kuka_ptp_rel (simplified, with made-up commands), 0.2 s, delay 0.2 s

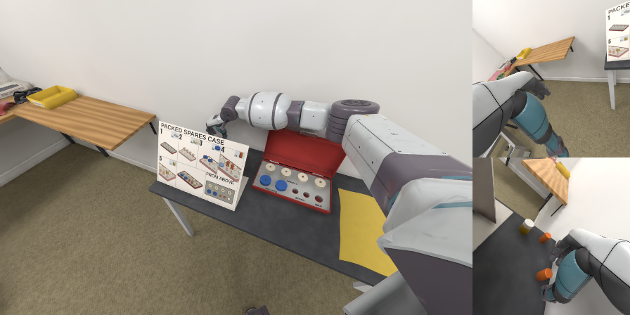R joints 88 41 -87 78 64 -42 4, 870 -204 873, 10 -15 -98, 79 61 -1, 59, tips 21 18 153, 30 98 155, 5 98 155. L joints -7 53 53 131 69 -91 9, 421 551 1114, 0 0 -100, -100 0 0, 119, tips 21 13 152, 30 -130 154, 6 -130 154. Torso joints 516. Base. Head -22 48. Camera 163 -29 1486, 62 -25 -74, -38 -93 0

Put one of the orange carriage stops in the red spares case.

R: PTP_REL {A1 0.00, A2 -0.06, A3 0.00, A4 -0.07, A5 0.00, A6 -0.01, A7 -0.02}
R: GRIP(59.4)
L: PTP_REL {A1 0.01, A2 0.02, A3 -0.05, A4 -0.08, A5 -0.01, A6 0.04, A7 -0.03}
